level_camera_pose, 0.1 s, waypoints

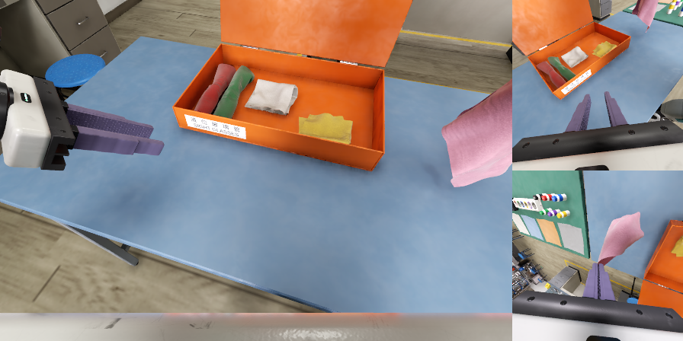R 422 107 308, 56 78 29, -81 43 41, 2. L -176 291 267, 58 70 42, 59 -1 -81, 34. Base. Head 0 55. Camera 460, 0 82 57, 100 0 0
R605527327556578529419543541002 L456573317558570542559499419034 B500500500 E500500

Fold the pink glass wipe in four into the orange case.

R600526326554579530418541541000 L457573316561567542557499418034
